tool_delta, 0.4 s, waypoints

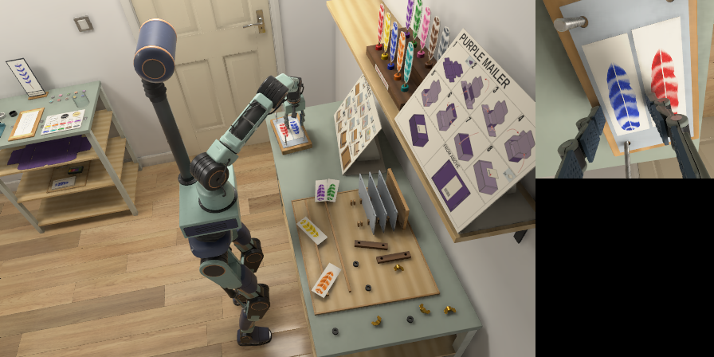R -30 1338 1581, -4 97 22, -97 1 -23, 58. Base. Camera 1399, -9 73 67, 99 12 0

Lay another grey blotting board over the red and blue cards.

R523491422499503501491
